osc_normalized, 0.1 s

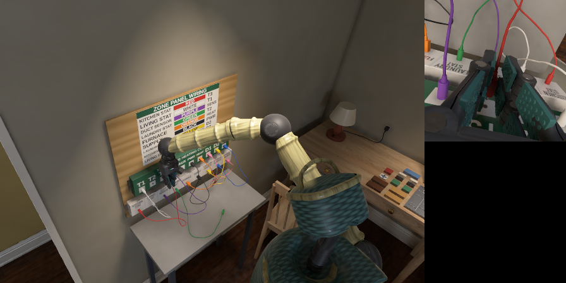R 744 270 269, 1 1 -100, -36 93 0, 12. Camera -235 454 1332, 72 -29 -63, -34 -94 5

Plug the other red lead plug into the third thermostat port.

[0.019, 0.014, 0.000, 0.000, 0.000, 0.000, 1.00]
